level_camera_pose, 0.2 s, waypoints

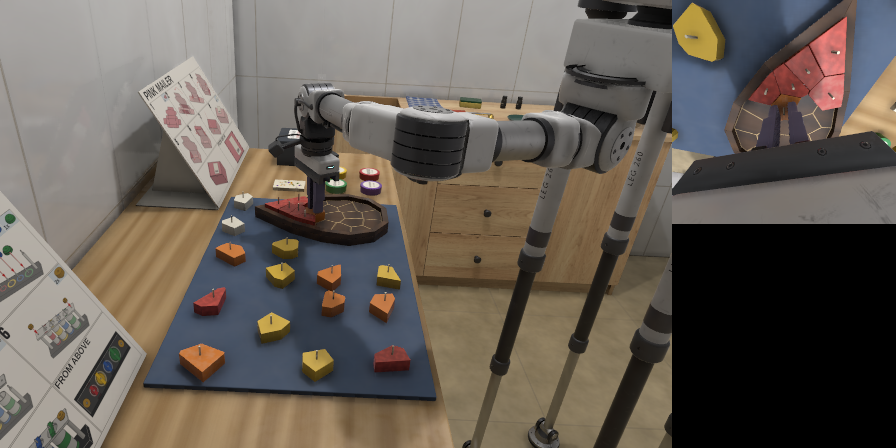R -21 471 965, 1 100 1, -51 0 86, 13. Base. Camera 531, 2 47 88, 100 -5 0
R495618491501600501449500586013 B500500500

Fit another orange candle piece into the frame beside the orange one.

R495614491501600501450500586013
